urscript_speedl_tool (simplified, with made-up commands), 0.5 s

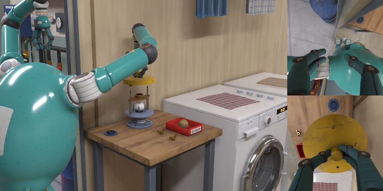R -26 391 1868, -1 100 0, -68 -1 73, 15, tips 0 -16 144, 12 15 146, -12 17 146. L -477 222 1724, 0 100 0, 82 0 -57, 46, tips 0 32 145, 12 -31 147, -12 -31 147. Base. Camera 672, 0 26 97, 100 0 0

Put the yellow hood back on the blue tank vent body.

right: speedl(in_tool([-0.004, 0.005, 0.014, 0.00, 0.00, 0.00]), a=5)
right: rq_move(254)
right: set_thumb([0.000, 0.000, 0.000])
right: set_index([0.000, 0.000, 0.000])
right: set_middle([0.000, 0.000, 0.000])
left: speedl(in_tool([0.000, 0.000, 0.000, 0.00, 0.00, 0.00]), a=5)
left: rq_move(163)
left: set_thumb([0.000, 0.000, 0.000])
left: set_index([0.000, 0.000, 0.000])
left: set_middle([0.000, 0.000, 0.000])
set_base([0.000, 0.000, 0.000])
